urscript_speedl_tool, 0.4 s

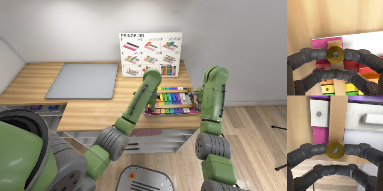R 320 637 393, 0 100 -1, -13 1 99, 20, tips 19 -17 131, 18 19 129, -18 5 129, -18 -5 129. L 37 636 381, 0 100 0, 10 0 99, 20, tips 19 18 130, 18 -18 130, -18 -5 129, -18 5 129. Base. Camera 670, 0 81 59, 100 0 0

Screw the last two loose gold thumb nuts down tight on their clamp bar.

speedl(in_tool([0.001, -0.001, 0.000, -0.01, -0.01, 0.23]), a=5) # right
rq_move(255) # right
set_thumb([0.000, 0.000, 0.000]) # right
set_index([0.000, 0.000, 0.000]) # right
set_middle([0.000, 0.000, 0.000]) # right
set_ring([0.000, 0.000, 0.000]) # right
speedl(in_tool([0.003, -0.004, -0.001, 0.00, -0.01, 0.22]), a=5) # left
rq_move(255) # left
set_thumb([0.000, 0.000, 0.000]) # left
set_index([0.000, 0.000, 0.000]) # left
set_middle([0.000, 0.000, 0.000]) # left
set_ring([0.000, 0.000, 0.000]) # left
set_base([0.000, 0.000, 0.003])
